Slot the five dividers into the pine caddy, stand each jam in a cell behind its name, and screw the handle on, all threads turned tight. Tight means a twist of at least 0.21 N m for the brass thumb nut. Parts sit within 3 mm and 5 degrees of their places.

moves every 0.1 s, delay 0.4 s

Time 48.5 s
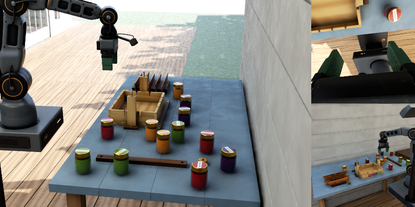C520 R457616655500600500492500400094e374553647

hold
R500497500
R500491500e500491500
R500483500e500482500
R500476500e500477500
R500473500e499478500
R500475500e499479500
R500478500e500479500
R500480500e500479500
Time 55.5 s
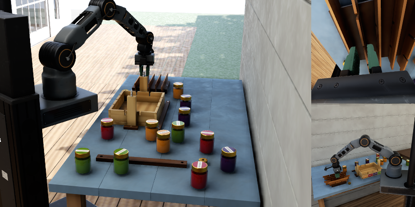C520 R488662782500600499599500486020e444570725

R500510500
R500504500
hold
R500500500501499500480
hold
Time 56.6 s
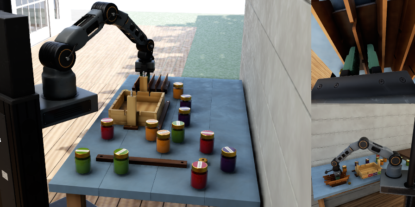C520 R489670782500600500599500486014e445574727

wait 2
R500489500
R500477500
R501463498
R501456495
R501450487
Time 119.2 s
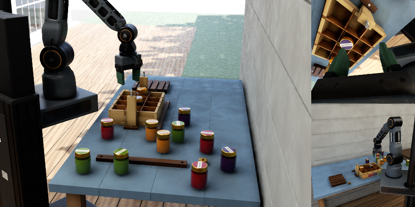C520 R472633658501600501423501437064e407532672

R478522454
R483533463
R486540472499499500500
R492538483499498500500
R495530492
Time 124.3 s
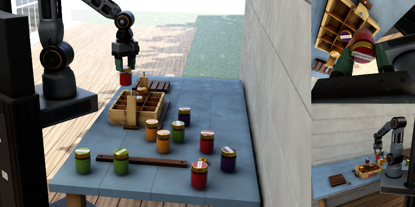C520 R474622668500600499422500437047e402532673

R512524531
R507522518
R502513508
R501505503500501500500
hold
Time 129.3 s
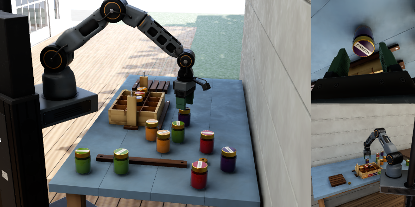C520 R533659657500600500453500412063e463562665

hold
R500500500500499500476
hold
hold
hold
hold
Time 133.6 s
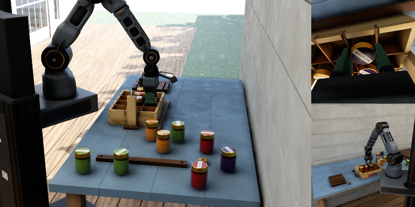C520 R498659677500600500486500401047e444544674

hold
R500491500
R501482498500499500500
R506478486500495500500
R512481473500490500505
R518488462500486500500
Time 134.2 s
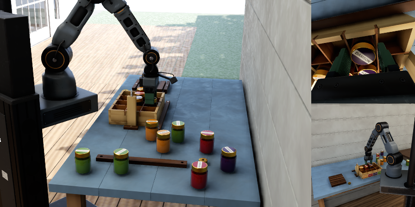C520 R498659677500600500486500401058e444544674

R520493456500485500500
R521498453500485500500
R522500452500485500500
R522501452500484500500
R522501453499484500500
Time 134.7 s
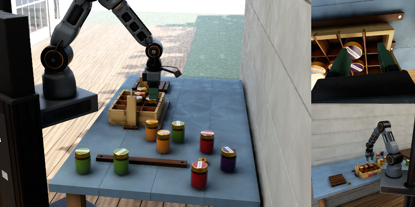C520 R503651665500600500502500400060e442543669

R521502453499484500500
R521503453499485500500
R521504454500486500500
R519506458500486499500
R515508468500489499500
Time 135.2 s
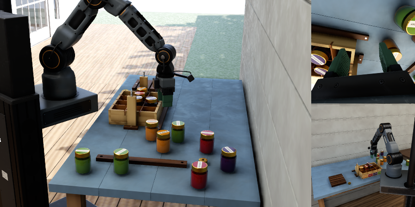C520 R514650640500600500530500404063e450551658

R510510478499492500500
R505507489499496500500
hold
hold
hold
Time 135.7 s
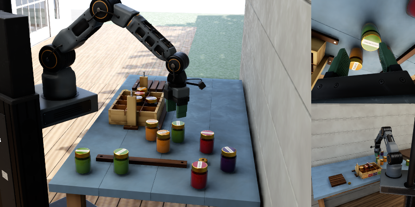C520 R523653620500600501551501414063e458561648

hold
hold
R501504500
R501508499
R500512499
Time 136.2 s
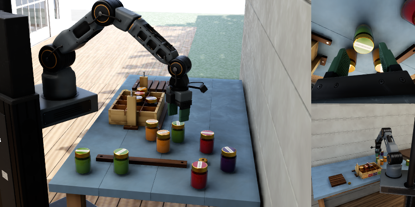C520 R524654618500600500553500415063e458562647

R500513500
R500515500
R500514500
R499509500
hold
R500500500
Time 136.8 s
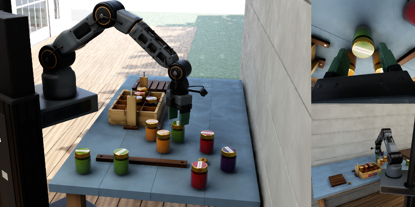C520 R524660618500600500553500415063e460565646

R500500500500500500476
hold
hold
hold
hold
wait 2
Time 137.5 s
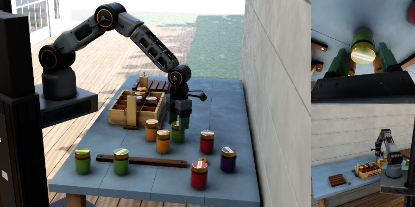C520 R524663618500600500553500415063e460566646

hold
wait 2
R500489500500498500500
R500477501500496500500
R497462504500493499500
R492454509500489499500
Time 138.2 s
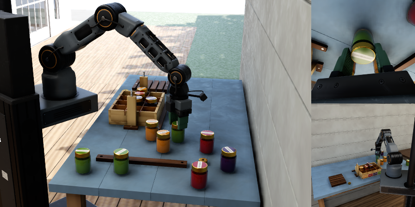C520 R524663618500600500553500415047e460566646

R484452516500487500500
R477457524500486501500
R471465530500486501500
R467470534500486500500
R465473536500486500500
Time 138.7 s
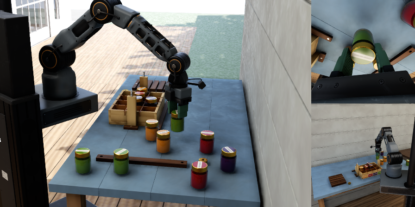C520 R522647620501600500563499422047e452555651

R465473537500486500500
R465474536500486501500
R465474536501486501500
R465474537501486501500
R466477536500486500500
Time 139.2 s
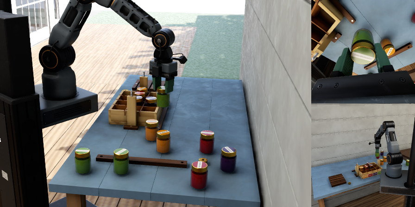C520 R506630637501600499580499440047e433539662

R466492535500486500500
R469510532500486501500
R478531523501486501500
R488543513501487501500
R495540505500489500500
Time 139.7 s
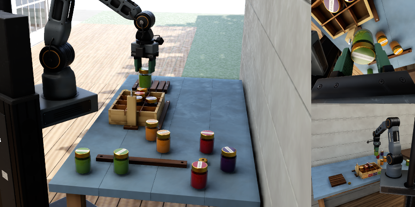C520 R488618655501600499593499462047e411533671

R498529502500492500500
R499515501
R499505500500499500500
hold
hold
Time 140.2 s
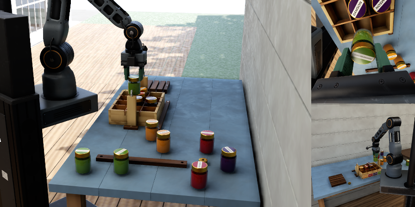C520 R481635664500600500599500484047e415533671

R501503500
R501509499
R500515499
R499520500
R499526500
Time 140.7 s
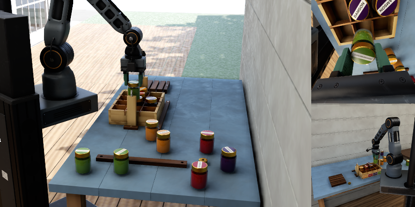C520 R480637664500600500599500486047e416533671

R500531500
R500531500
R500527500
R499520500
R499513500499500500511
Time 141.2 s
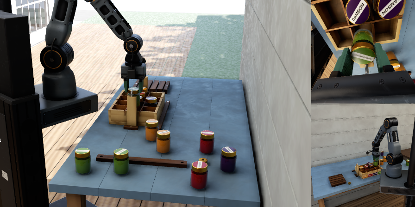C520 R480648664500600500599500486047e426536670

R500506500
R500502500
hold
hold
hold
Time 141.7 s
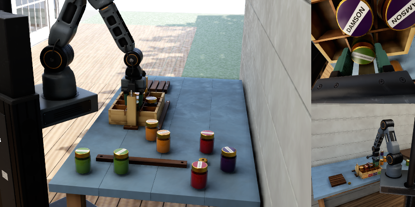C520 R480659664500600499599500486047e434539669

hold
hold
R500489500
R500478500500501500505
R501465499500505500500
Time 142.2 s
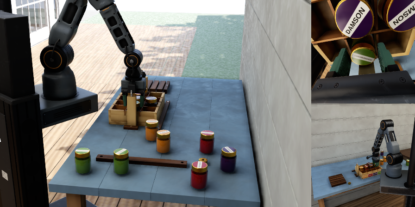C520 R480660664500600499599500486058e434539669

R503458497500510500500
R506453490501514500500
R509454482501515500500
R514467469500515500500
R519484459500516500500
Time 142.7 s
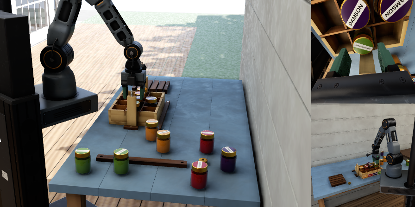C520 R481647663500600499598500479062e424535670

R522503453500516501500
R522516453500515500500
R521524455499515500500
R520527456499516500500
R519531459500516500500
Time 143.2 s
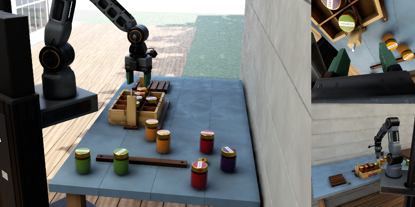C520 R488633647500600500588500453063e422535666

R516533465500514499500
R511531476499511499500
R506526487499508500500
R503515495499505500500
hold
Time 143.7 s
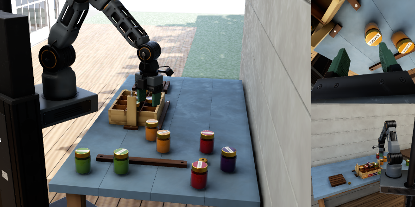C520 R498647625500600500573500432063e439544654

R500500500
hold
R500501500
R500504500
R500508500
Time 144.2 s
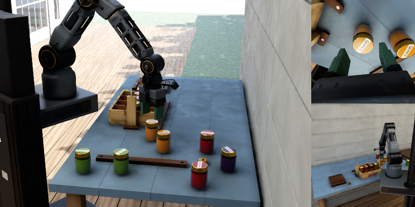C520 R499654622500600499567500426063e444548651

R500512500
R500514500
R500515500
R500514500
R500509500
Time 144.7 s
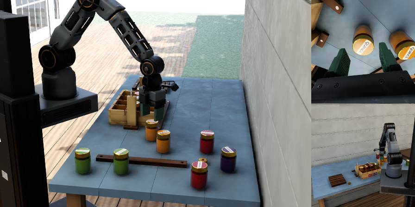C520 R500657622500600499567500426063e445549650

hold
hold
R500500500500500500476
hold
hold
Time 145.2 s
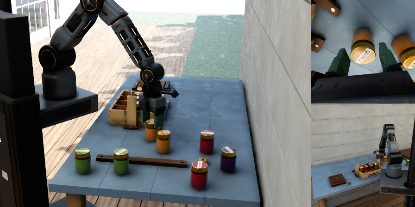C520 R500663622500600499567500426063e448552648

hold
hold
hold
hold
hold
R500490500
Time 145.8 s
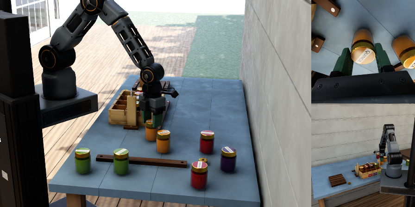C520 R500663622500600499567500426048e448552648

R500477502
R500463508500501500500
R501457517
R501458529500502500500
R501464539
R501473547501501500500
R502480551501501500500
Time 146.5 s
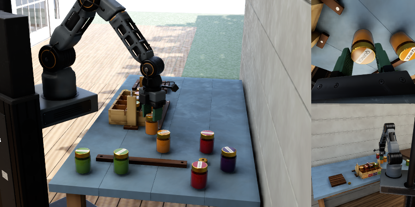C520 R500652624500600499567500425048e442546653

R502486554
R502490556500502500500
R502494557
R502496556
R502497556501501500500
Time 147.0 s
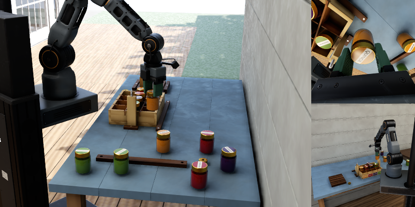C520 R500637646500600499565499424048e433539665

R501497557501502500500
R502498557
R502499556500501500500
R502501555501501500500
R501502552501502500500
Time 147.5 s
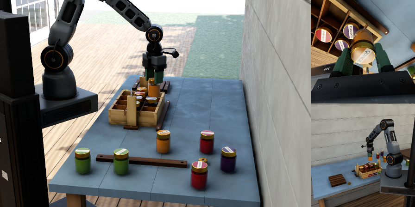C520 R501635675500600499563499422048e431538674

R501505542
R501507529
R501506515
hold
hold
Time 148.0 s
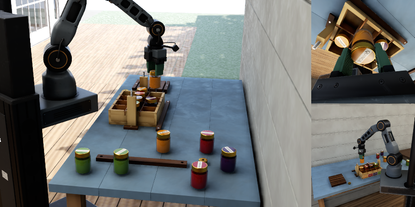C520 R502635702500600499561500420048e434540683

hold
R500504500
R501509500
R501515500
R501520500
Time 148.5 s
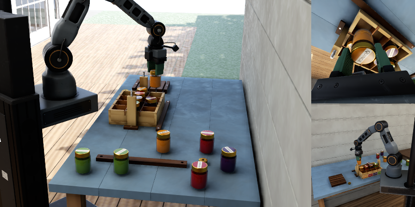C520 R502637708500600500561500420048e436541684

R499527499
R499531499
R500531500
R500527500
R500520500
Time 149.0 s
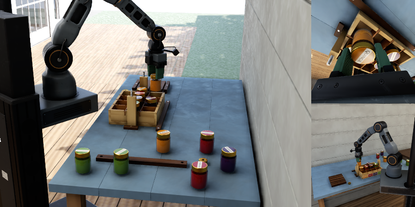C520 R503644708500600500561500420048e441543686

R500513500500500500510
R500506500
hold
hold
hold
